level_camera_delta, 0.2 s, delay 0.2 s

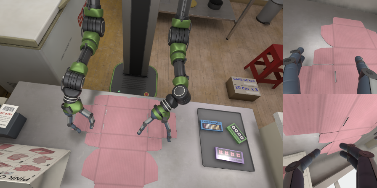R -211 775 266, 44 68 -59, 90 -34 28, 49, tips 0 -34 146, 12 33 147, -12 33 147. L 125 773 237, -18 70 -69, -98 -10 15, 126, tips 0 75 145, 12 -74 147, -12 -74 147. Base. Camera 1624, 7 85 52, 100 -8 0

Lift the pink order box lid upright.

R501527497500500500501t500500500i500499500m500499500 L501526499500500500500 B500500500
